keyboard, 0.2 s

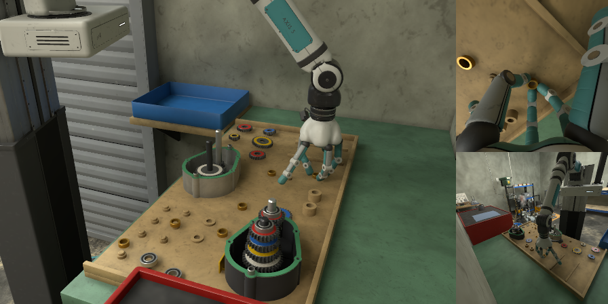R 226 500 925, 0 100 0, 77 0 -64, 19, tips 0 -17 147, 113 -37 129, 10 15 147, -10 14 147, -109 -35 133. Base. Camera 527, 0 43 90, 100 0 0

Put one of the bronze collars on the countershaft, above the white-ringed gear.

> x15 thumb 0 0 -1 index -1 1 1 middle 0 0 -1 ring 0 1 -1
